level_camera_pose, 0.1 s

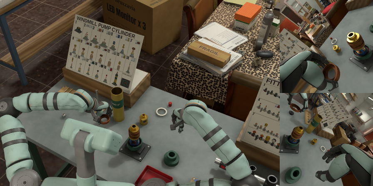R 138 974 823, 0 100 0, -26 0 97, 33, tips 13 17 104, 20 62 106, 5 62 105. L -170 1032 923, -1 100 0, -61 0 -79, 44, tips 12 -11 105, 20 -67 105, 5 -67 105. Base. Camera 1214, -1 69 72, 100 1 0
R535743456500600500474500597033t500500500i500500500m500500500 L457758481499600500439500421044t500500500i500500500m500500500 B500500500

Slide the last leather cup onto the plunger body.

L472755477500600500439500421029t501489499i499506500m500505499
